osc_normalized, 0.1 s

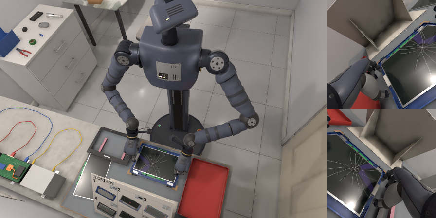R 433 -167 50, 6 1 -100, 100 0 6, 38, tips 16 10 125, 15 83 125, 6 43 75, -10 40 66, -19 34 61. L 469 106 49, 5 -2 -100, -97 25 -5, 37, tips 15 -12 124, 15 -84 125, 6 -44 75, -10 -40 67, -20 -34 60. Base. Camera 805 183 1283, -50 -17 -85, -20 98 -8

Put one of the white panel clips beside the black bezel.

[-0.001, -0.003, -0.025, 0.003, 0.022, -0.064, 0.21, 0.000, 0.000, 0.000, 0.000, 0.000, 0.000, 0.000, 0.000, 0.000, 0.000, 0.000, 0.000, 0.000, 0.000, 0.000, 0.002, -0.002, -0.025, -0.001, 0.015, 0.071, 0.23, 0.000, 0.000, 0.000, 0.000, 0.000, 0.000, 0.000, 0.000, 0.000, 0.000, 0.000, 0.000, 0.000, 0.000, 0.000, 0.000, 0.000, 0.000]
